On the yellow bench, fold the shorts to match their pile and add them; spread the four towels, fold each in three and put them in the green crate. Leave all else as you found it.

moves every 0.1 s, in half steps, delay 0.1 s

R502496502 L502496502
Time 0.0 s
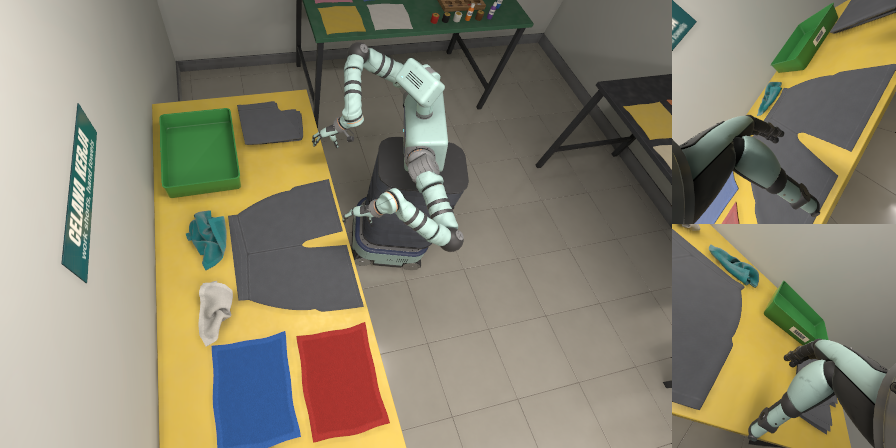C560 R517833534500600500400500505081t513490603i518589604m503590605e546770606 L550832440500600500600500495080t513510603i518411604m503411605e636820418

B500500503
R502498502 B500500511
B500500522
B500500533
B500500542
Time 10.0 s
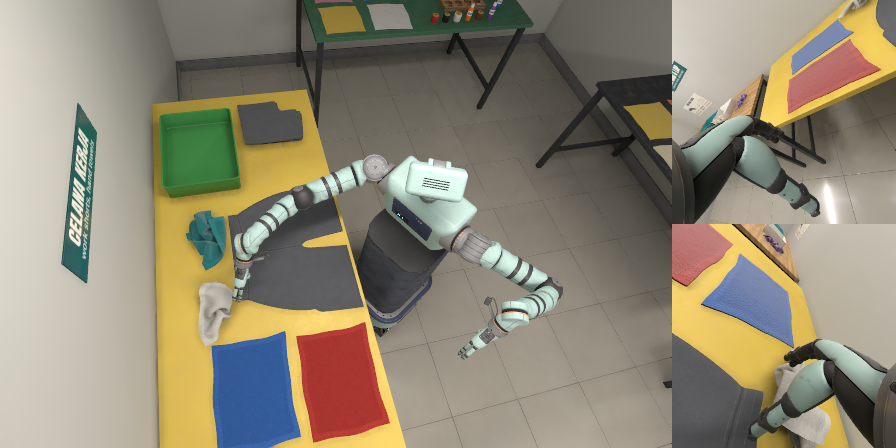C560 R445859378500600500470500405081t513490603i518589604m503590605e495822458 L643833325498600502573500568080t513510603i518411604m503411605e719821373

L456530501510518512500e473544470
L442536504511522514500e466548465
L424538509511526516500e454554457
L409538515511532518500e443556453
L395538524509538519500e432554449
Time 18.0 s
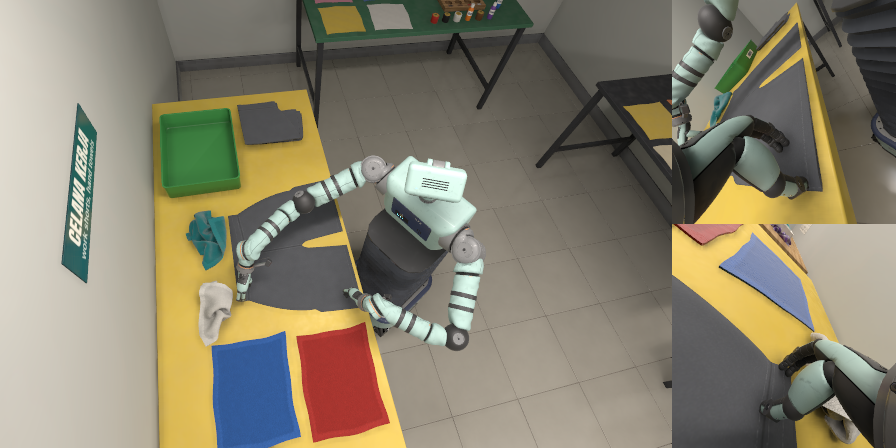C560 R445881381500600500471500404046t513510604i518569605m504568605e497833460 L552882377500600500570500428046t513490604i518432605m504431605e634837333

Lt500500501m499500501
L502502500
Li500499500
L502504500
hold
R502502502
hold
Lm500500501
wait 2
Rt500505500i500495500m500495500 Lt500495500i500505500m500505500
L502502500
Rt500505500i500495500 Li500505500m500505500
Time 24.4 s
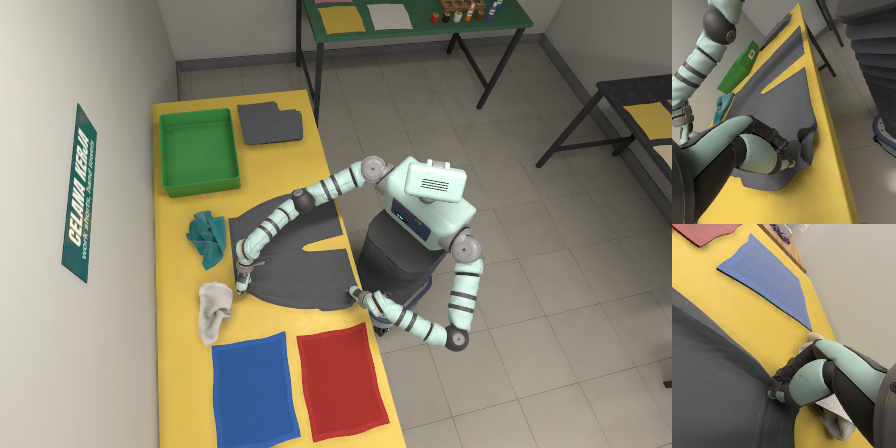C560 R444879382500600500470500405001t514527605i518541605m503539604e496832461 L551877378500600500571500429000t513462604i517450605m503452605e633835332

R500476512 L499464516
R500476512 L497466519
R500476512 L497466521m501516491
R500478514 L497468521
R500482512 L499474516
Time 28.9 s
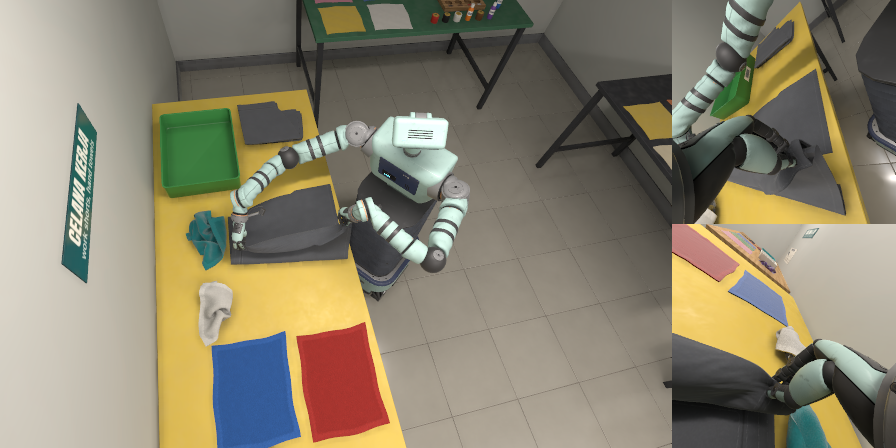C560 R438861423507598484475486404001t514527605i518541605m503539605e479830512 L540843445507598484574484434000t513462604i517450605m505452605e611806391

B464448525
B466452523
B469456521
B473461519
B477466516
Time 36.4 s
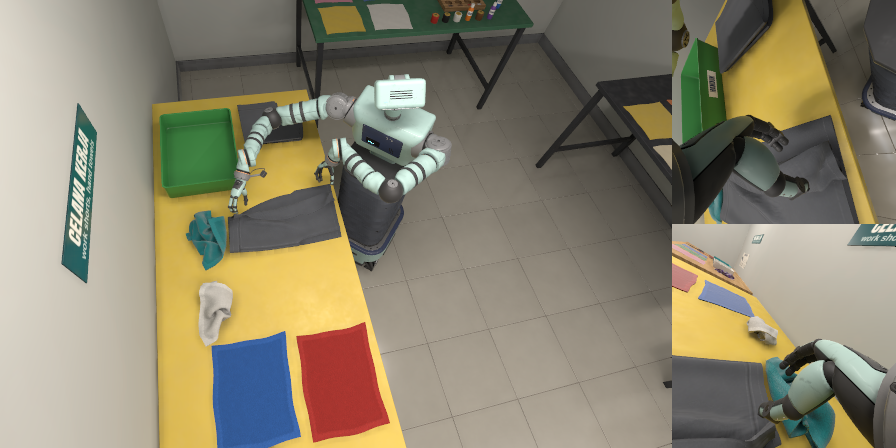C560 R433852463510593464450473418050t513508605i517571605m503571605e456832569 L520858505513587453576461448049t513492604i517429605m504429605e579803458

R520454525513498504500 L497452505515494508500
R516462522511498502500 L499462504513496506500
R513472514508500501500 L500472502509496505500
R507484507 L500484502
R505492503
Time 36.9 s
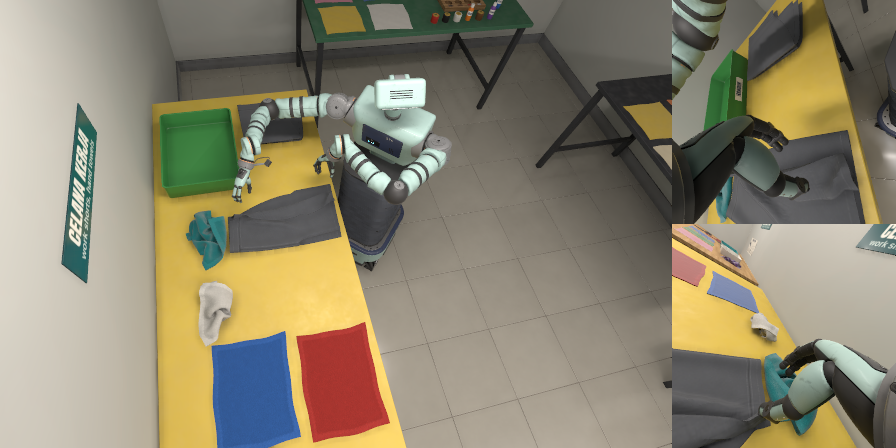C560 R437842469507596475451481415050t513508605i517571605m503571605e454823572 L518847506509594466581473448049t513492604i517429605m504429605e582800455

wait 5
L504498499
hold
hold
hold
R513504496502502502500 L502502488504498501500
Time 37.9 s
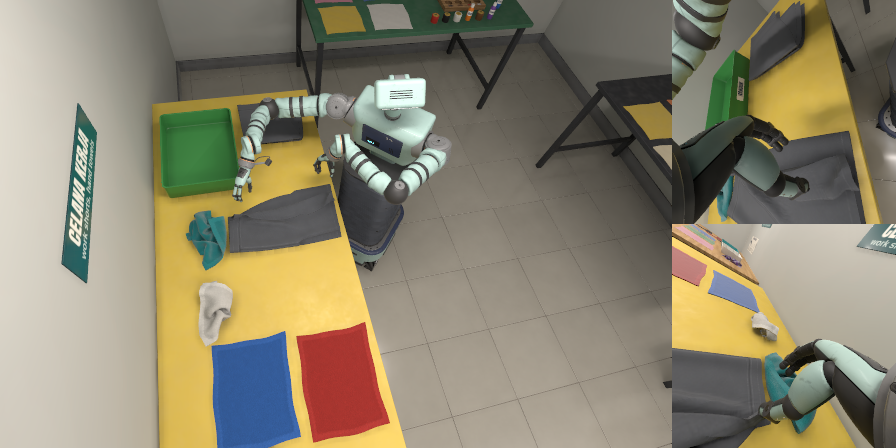C560 R437842469507597475451482415050t513508605i517571605m503571605e454822572 L518847506509594466581473448049t513492604i517429605m504429605e583800455

R527512489504506501500 L500510474509496503500
R541520481508508501500 L499518456511492504500
R551530477512510502500 L497522444513490506500
R553534477512514502500 L498526440515488508500
R553532477512514502500 L498528440515486508500e543558477
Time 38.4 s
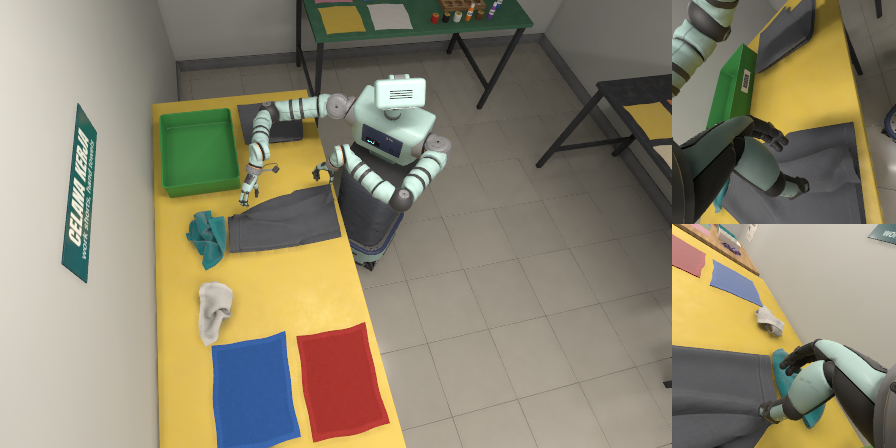C560 R445847466505598481446486417050t513508605i517571605m503571605e455824566 L517851497508596475584480450049t513492604i517429605m504429605e589807449

R553534479512514502500 L496528442515486508500e541558481
R551536479514516502500 L497530444517486507500
R547538478516516501500 L497532448520486509500
R545540478516516501500 L500534449520484509500
R539544481511514502500 L501538457513486506500
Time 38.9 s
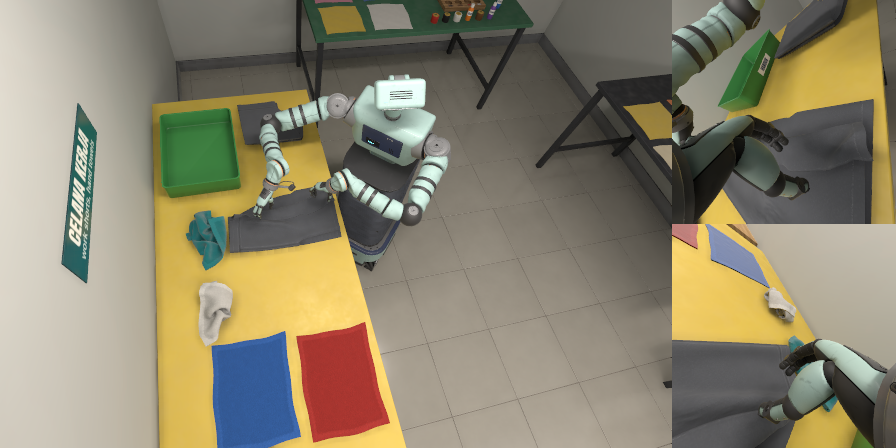C560 R459858460501600494434496425050t513508605i517571605m503571605e458829553 L516860481503600493591494460049t513492604i517429605m504429605e601822444

R534548484507510503500 L502544465507488503500
R530552487502506502500 L501548469502490502500
R526552487500504500500 L502548473502490502500
R517544491 L505540483500492502500
R510532496500502500500 L507530493498494500500
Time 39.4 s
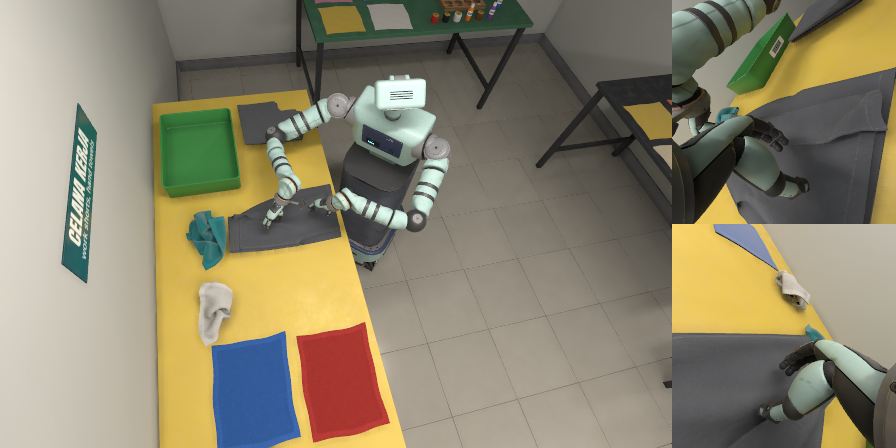C560 R467873455500600500428500431050t513508605i517571605m503571605e463836544 L516874471500600501596500471049t513492604i517429605m504429605e608833445

R506516499 L504514499
L502502502500498500500
hold
hold
R502496502
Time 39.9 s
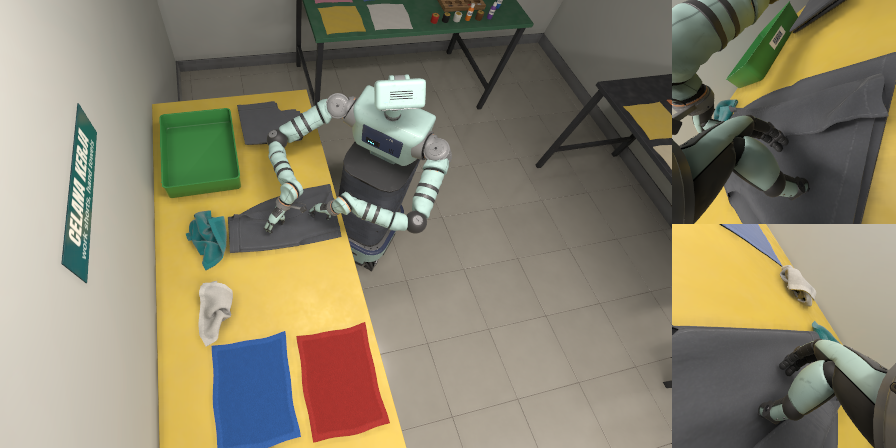C560 R468878454500600500427500432050t513508605i517571605m503571605e465839543 L516878470500600501597500474049t513492604i517429605m504429605e609835445

hold
hold
L500496502
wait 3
R501498508 L501498506
R499500516 L500500512
R496502525 L498500523
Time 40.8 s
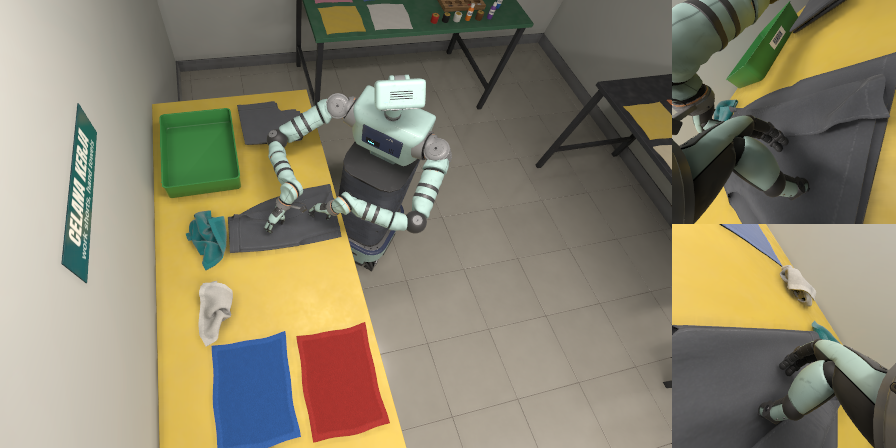C560 R468878455500600500427500432050t513508605i517571605m503571605e464839544 L516878471500600501597500474049t513492604i517429605m504429605e609836445

R495502529 L495500529
R493498534 L493500532498500502500
R495498533 L495498533
R493496534 L495496533
R493496534 L493496534
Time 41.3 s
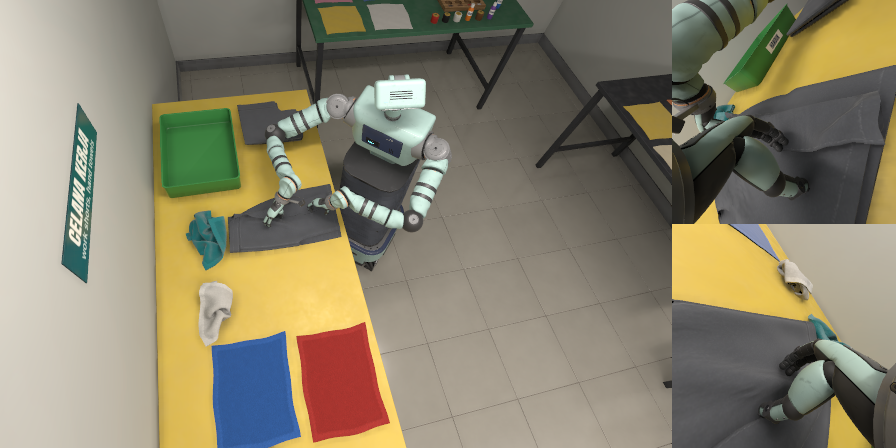C560 R466879463500600500427499432050t513508605i517571605m503571605e461839551 L514879478500600500597500474049t513492604i517429605m504429605e605837447

R495496531 L493496534
R495496531 L495496531
R496496525 L496498525
R497496519 L499498518
L502496510
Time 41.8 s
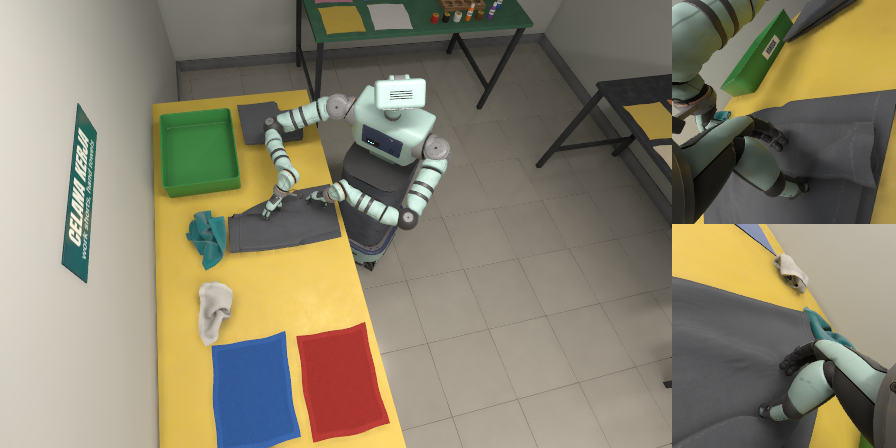C560 R464879471500600500427499432050t513508605i517571605m503571605e459837559 L512879486500600500597500474049t513492604i517429605m504429605e601838449

L503496504500500500500
hold
hold
hold
R501498508 L501496506
R500498514 L498498512
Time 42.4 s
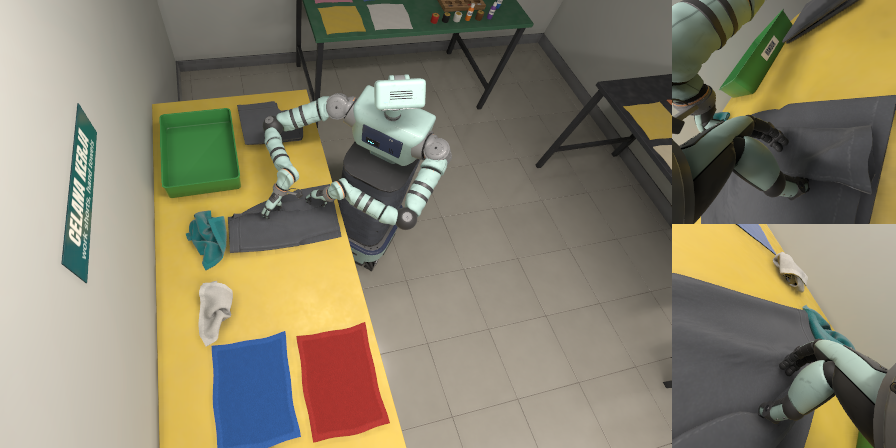C560 R464879472500600500427500432050t513508605i517571605m503571605e459837560 L511879487500600500597500474049t513492604i517429605m504429605e600838450

R499496518 L497498521
R496496523 L498496525
R496496527 L496496527
R496496527 L496498525
R496498525500502498500 L496498525
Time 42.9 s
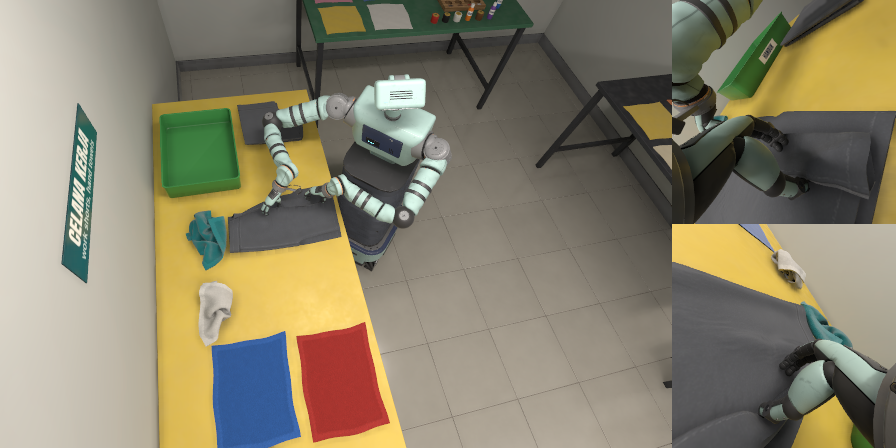C560 R462879478500600500427499432050t513508605i517571605m503571605e458835566 L510879493500600500597500474049t513492604i517429605m504430605e597838452

R496498525 L496498527
R496496527 L496498527
R496496527 L496498527
R496498525 L496498525i500500501
R496498525 L496496525
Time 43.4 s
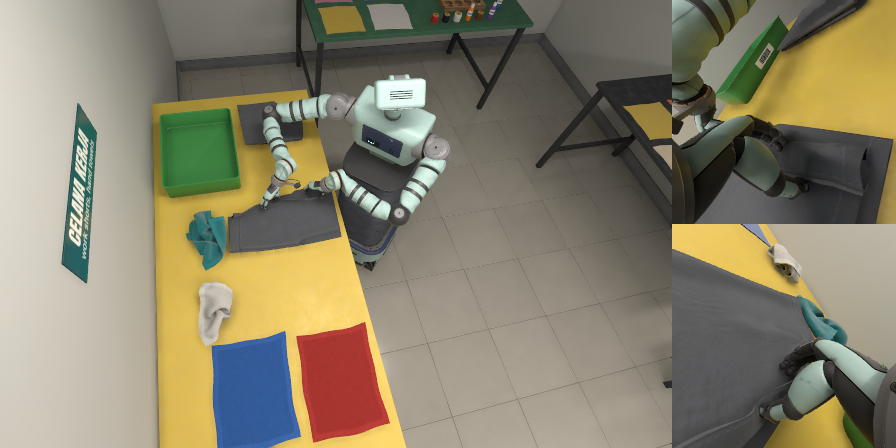C560 R461879485500600499426500432050t513508605i517571605m503571605e456832573 L508879500500600500597500474049t513492604i517429605m504430605e593839455

R497496521 L497496521
R498496514 L498496514
hold
L502498502
R502498502
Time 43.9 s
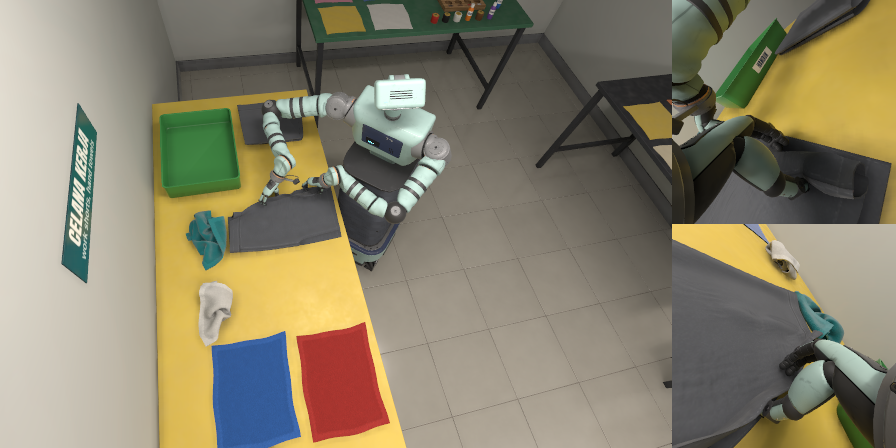C560 R459879489501600499427500432050t513508605i517571605m503571605e456830578 L507879504500600500597500474049t513492604i517429606m504430605e590839457

hold
R502496502 L502496502
hold
R502496502 L503496506
R501494504 L502496512
R499492508 L499498520
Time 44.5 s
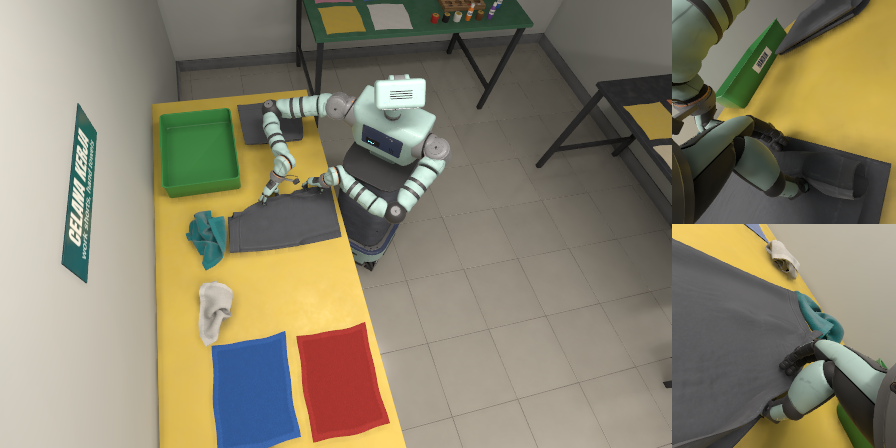C560 R459879489501600500426500432050t513508605i517571605m503571605e456830578 L507879505500600500597500474049t513492604i517429606m504430605e590839457

R500488512 L497498529
R498484514502500502500 L496496535
R496482515 L496496535t500501500
R494480515500498500500 L498496535502500500500
R491478518500496500500 L498496535
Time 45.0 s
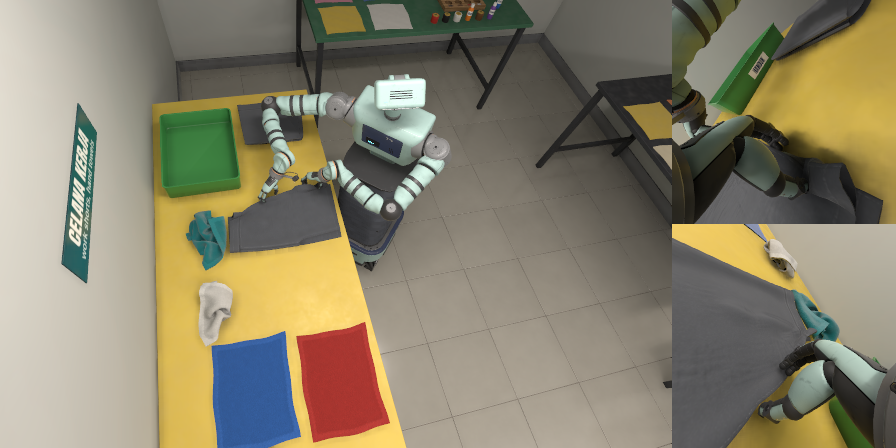C560 R458877492500600501427500432050t513508605i517571605m503571605e456827580 L505879513500600500597500474050t513492604i517429606m504430605e586839461

R491474520500496500500 L496496535
R489472520500494500500 L495496533
R489470518500494500500 L497494529
R489468516500494500500 L498494525
R488468514500494500500 L499492520
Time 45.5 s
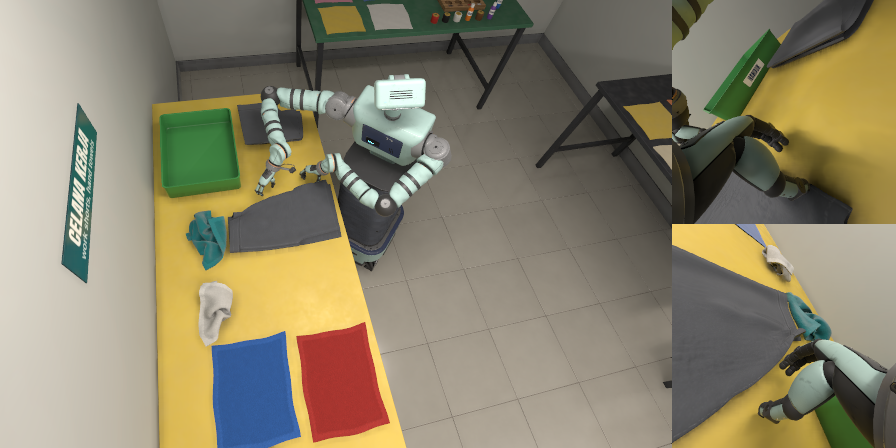C560 R455871497500600500430500429050t513508605i517571605m503571605e455818587 L503879522500600500597500474050t512492604i517429606m504430605e581840466

R490464510500494502500 L501488516
R493464507500494502500 L500482510
R495464507500496500500 L501474508
R495464507500496500500 L501468508
R497464505500496500500 L501464508
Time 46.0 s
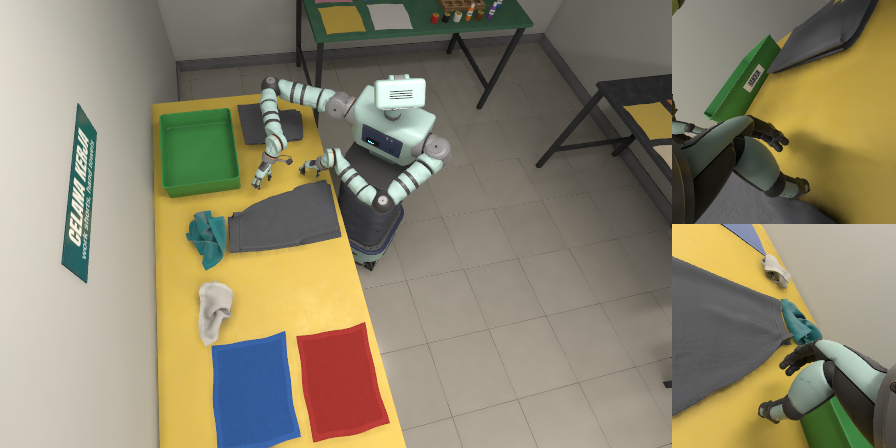C560 R451862500500600500434500425050t513508605i517571605m503571605e456808591 L503875525500600500597500474050t512492604i517429606m504430605e578838468

R497464505500496500500 L501462506
R496466503500496500500 L503462504
R498470502 L502464502
R500476502500498500500 L502472502
R502484502 L502482502
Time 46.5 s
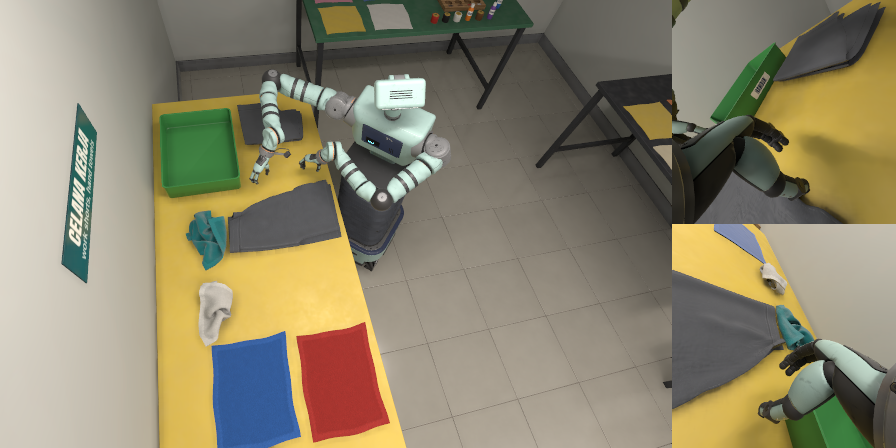C560 R450853501500600500436500423050t513508605i517571605m503571605e457801593 L502866527500600500597500474050t512492604i517429606m504430605e576832467

R502490502
L502496500
hold
hold
B500501498
B501504491
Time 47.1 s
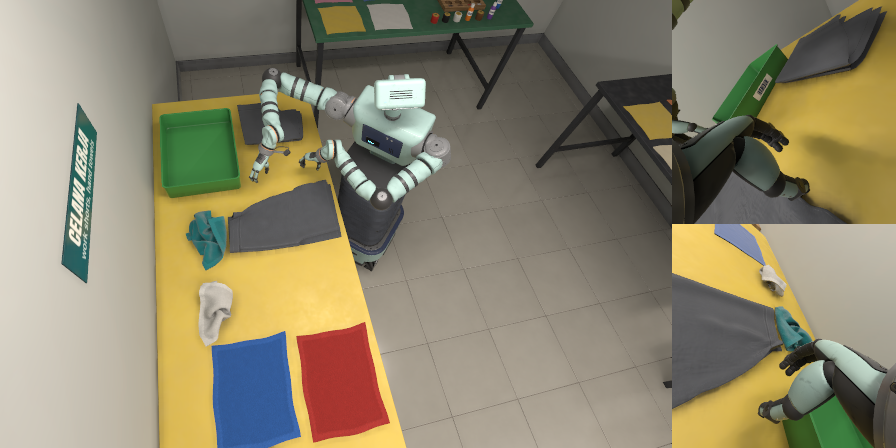C560 R450852501500600500437500422050t513508605i517571605m503571605e457800593 L502864527500600501597500474050t512492604i517429606m504430605e575831467

B503508481
R504496499 B504512470
B505516460
B507520452
L504496501 B508524444
